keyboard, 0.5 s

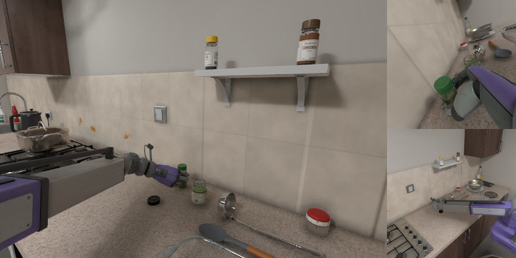R -44 377 770, 51 50 70, 81 0 -59, 36, tips 16 20 121, 24 70 122, 6 71 122, -8 31 76, -18 31 68. Camera 436, 0 22 98, 100 -1 0

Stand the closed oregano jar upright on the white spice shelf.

> d2 r45 s6 x15 thumb 1 1 0 index 0 -2 0 middle 0 -2 -1 ring 0 -1 -6 little 1 -1 -7
